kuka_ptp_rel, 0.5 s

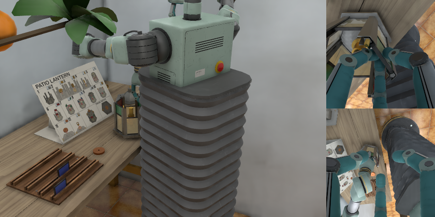R joints 119 52 -79 122 -108 137 44, 342 -239 508, 0 0 -100, -95 32 0, 44, tips 0 -30 147, 26 15 147, -26 15 146. L joints 81 7 -106 106 -130 90 -17, 378 -43 151, 0 -2 -100, -5 -100 2, 3, tips 0 12 146, 6 -5 146, -6 -5 145. Torso joints 498. Base. Camera -863 939 854, 67 -61 -43, -67 -74 1

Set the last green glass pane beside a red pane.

R: PTP_REL {A1 -0.02, A2 -0.16, A3 0.02, A4 -0.05, A5 0.00, A6 -0.01, A7 0.11}
R: GRIP(43.9)
L: PTP_REL {A1 -0.10, A2 0.15, A3 -0.05, A4 0.06, A5 -0.09, A6 -0.10, A7 -0.02}
L: GRIP(19.4)
L: SET_thumb({thumb_x 0.0, thumb_y 4.9, thumb_z 2.0})
L: SET_index({index_x 6.8, index_y -4.0, index_z 2.5})
L: SET_middle({middle_x -6.6, middle_y -3.8, middle_z 2.7})
